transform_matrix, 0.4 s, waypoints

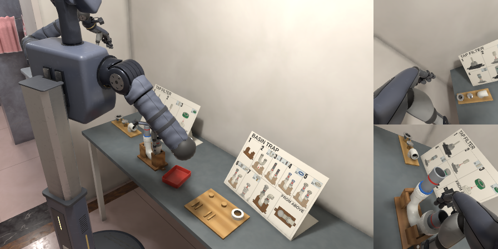R 365 -144 141, 0 1 -100, 90 43 1, 84, tips 15 -3 124, 24 96 126, 6 96 125, -10 40 66, -21 40 59. L 484 272 545, 0 0 -100, -100 0 0, 96, tips 15 12 123, 21 -106 124, 4 -106 125, -13 -107 122, -28 -104 102. Base. Camera -703 -885 1001, 77 41 -50, 48 -87 3
right matrix: -0.426 0.905 0.003 0.365 0.905 0.426 0.009 -0.144 0.007 0.006 -1.000 0.141; gripper: 0.084; thumb: 0.015 -0.003 0.124; index: 0.024 0.096 0.126; middle: 0.006 0.096 0.125; ring: -0.010 0.040 0.066; little: -0.021 0.040 0.059
left matrix: 0.000 -1.000 -0.001 0.484 -1.000 0.000 0.000 0.272 0.000 0.001 -1.000 0.545; gripper: 0.096; thumb: 0.015 0.012 0.123; index: 0.021 -0.106 0.124; middle: 0.004 -0.106 0.125; ring: -0.013 -0.107 0.122; little: -0.028 -0.104 0.102
base: 0.000 0.000 0.000

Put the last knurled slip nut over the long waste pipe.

right matrix: -0.397 0.918 0.006 0.363 0.918 0.397 0.009 -0.158 0.005 0.009 -1.000 0.202; gripper: 0.085; index: 0.024 0.096 0.125; middle: 0.006 0.097 0.125; ring: -0.010 0.040 0.065
left matrix: 0.000 -1.000 0.000 0.484 -1.000 0.000 0.000 0.273 0.000 0.000 -1.000 0.545
